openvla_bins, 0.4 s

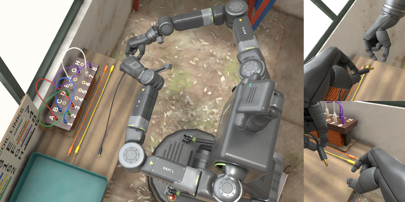R -90 -191 1596, -25 78 57, -97 -21 -14, 7, tips 15 31 124, 15 62 125, 6 44 74, -10 40 66, -21 39 59. L -97 -137 1499, -29 19 94, 53 85 -1, 0, tips 15 -38 124, 16 -56 125, 6 -44 67, -10 -42 60, -21 -40 54. Base. Camera 1509, 10 -34 -94

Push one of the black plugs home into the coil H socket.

116 123 121 157 103 87 20 128 128 128 128 128 128 128 128 128 128 128 128 128 128 128 123 116 95 106 102 176 0 128 128 128 128 128 128 128 128 128 128 128 128 128 128 128 128 128 128
